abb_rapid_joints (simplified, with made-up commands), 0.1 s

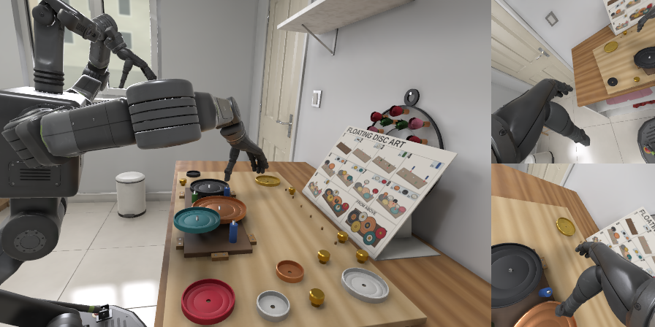R joints 121 53 -110 110 80 -55 40, 528 -190 111, 1 0 -100, 93 37 1, 96, tips 15 -21 118, 21 114 119, 4 114 121, -12 115 117, -28 113 96. L joints 149 65 -73 124 -67 110 -115, 281 249 347, 0 0 -100, -100 0 0, 96, tips 15 12 123, 21 -106 124, 4 -106 125, -13 -107 122, -28 -104 102. Torso joints 218. Base. Camera 158 -883 372, 46 84 -27, 89 -46 7
T_ROB_R: MoveAbsJ [121.0,53.2,-109.7,109.7,80.5,-54.5,39.9], v10, fine, tool0;
T_ROB_R: g_MoveTo 96.0;
T_ROB_R: Set_thumb [14.7,-20.8,118.1];
T_ROB_R: Set_index [21.4,114.0,119.0];
T_ROB_R: Set_middle [4.4,114.2,120.6];
T_ROB_R: Set_ring [-12.2,114.6,117.1];
T_ROB_R: Set_little [-28.5,112.6,96.4];
T_ROB_L: MoveAbsJ [148.6,64.6,-73.5,124.4,-66.5,110.3,-114.9], v10, fine, tool0;
T_ROB_L: g_MoveTo 96.0;
T_ROB_L: Set_thumb [15.1,12.0,123.1];
T_ROB_L: Set_index [21.1,-105.7,124.2];
T_ROB_L: Set_middle [4.0,-106.2,125.3];
T_ROB_L: Set_ring [-12.5,-106.9,121.5];
T_ROB_L: Set_little [-28.1,-104.4,102.2];
Set_torso [218.3];
Set_base [0.0,0.0,0.0];

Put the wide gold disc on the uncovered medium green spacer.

T_ROB_R: MoveAbsJ [117.8,43.2,-108.2,99.0,80.1,-53.8,42.5], v500, fine, tool0;
T_ROB_R: Set_thumb [14.6,-21.3,117.5];
T_ROB_R: Set_index [21.5,113.9,119.1];
T_ROB_R: Set_middle [4.4,115.0,119.9];
T_ROB_R: Set_little [-28.0,112.7,96.1];
T_ROB_L: MoveAbsJ [148.7,64.6,-73.5,124.4,-66.5,110.3,-114.9], v10, fine, tool0;
Set_base [0.1,0.0,0.0];
